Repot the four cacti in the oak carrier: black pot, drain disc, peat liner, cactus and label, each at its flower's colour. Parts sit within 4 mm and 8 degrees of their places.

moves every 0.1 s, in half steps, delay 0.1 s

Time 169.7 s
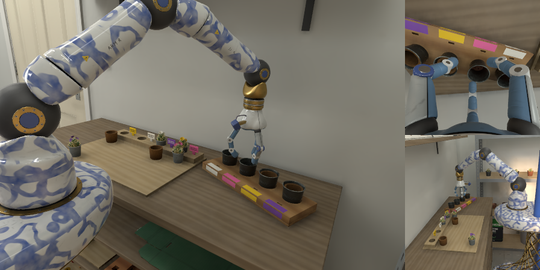C519 R534578439501600500467500594062t500461647i534519647m467520647e469478405

R403494550e442468519
R405496548e442472519
R405498548
R405500550
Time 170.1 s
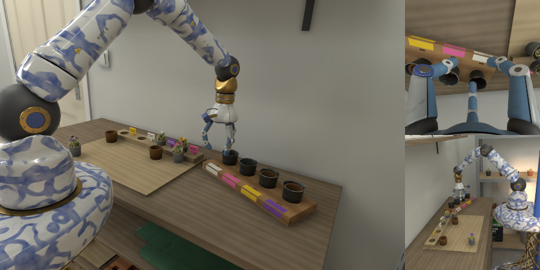C519 R514578450501600500467500594062t500461647i534519647m467520647e457472409

R403500548
R403500548
R403502548
R405502550
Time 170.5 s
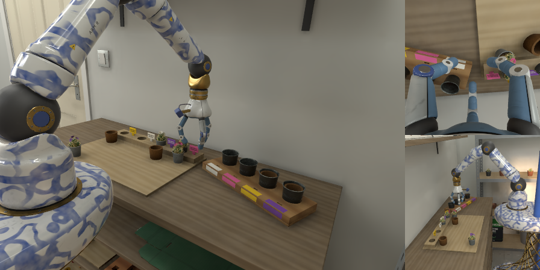C519 R493578460500600500467500594062t500461647i534519647m467520647e447468411

R405504550
R405506548
R405512548
R409516547
